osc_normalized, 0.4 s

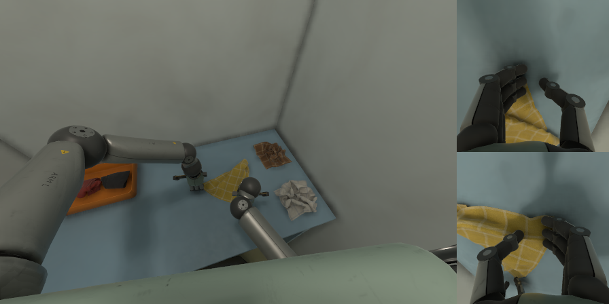R 442 -117 823, 26 0 -97, -96 7 -26, 30, tips 0 -25 145, 23 23 147, 0 23 147, -23 24 147. L 553 100 823, 24 4 -97, 97 -2 24, 20, tips 0 20 145, 23 -18 147, 0 -18 146, -23 -18 147. Base. Head -7 52. Camera 128 -8 1590, 61 -7 -79, -12 -99 0

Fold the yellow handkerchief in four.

[0.015, -0.002, 0.011, 0.003, 0.026, -0.005, 0.22, 0.000, -0.022, -0.002, 0.000, 0.034, -0.004, 0.000, 0.026, -0.001, 0.000, 0.013, 0.000, 0.000, -0.004, 0.035, 0.000, 0.000, 0.000, 0.55, 0.000, 0.024, 0.001, 0.000, -0.023, -0.001, 0.000, -0.024, -0.001, 0.000, -0.023, -0.007, 0.000, 0.000, 0.000, 0.000, 0.000]
